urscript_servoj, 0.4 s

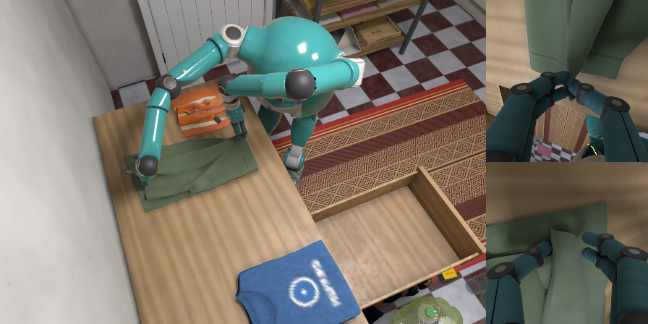R joints 107 48 -100 47 -94 94 -23, 620 -405 839, -19 -51 -84, -67 -56 49, 39, tips 0 -29 146, 12 27 146, -12 27 147. L joints 146 16 -101 101 -69 75 -24, 351 -85 912, 19 24 -95, -61 -73 -30, 0, tips 0 9 145, 12 -4 146, -12 -5 145. Torso joints 411. Base. Camera 1084 284 2103, -45 -22 -86, -40 92 -2
servoj([1.8705, 0.8426, -1.7491, 0.8120, -1.6478, 1.6355, -0.3985]) # right
rq_move(177) # right
set_thumb([0.000, -0.029, 0.146]) # right
set_index([0.012, 0.027, 0.146]) # right
set_middle([-0.012, 0.027, 0.147]) # right
servoj([2.5534, 0.2781, -1.7637, 1.7646, -1.2003, 1.3024, -0.4270]) # left
rq_move(255) # left
set_thumb([0.000, 0.009, 0.145]) # left
set_index([0.012, -0.004, 0.146]) # left
set_middle([-0.012, -0.005, 0.145]) # left
set_torso([0.411])
set_base([0.000, 0.000, 0.0000])

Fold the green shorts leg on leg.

servoj([1.8706, 0.8419, -1.7493, 0.8112, -1.6476, 1.6357, -0.3990]) # right
rq_move(207) # right
set_thumb([0.000, -0.020, 0.146]) # right
set_index([0.012, 0.020, 0.146]) # right
set_middle([-0.012, 0.019, 0.147]) # right
set_thumb([0.000, -0.015, 0.130]) # left
set_index([0.012, 0.014, 0.136]) # left
set_middle([-0.012, 0.011, 0.137]) # left
set_base([0.000, 0.000, -0.0004])
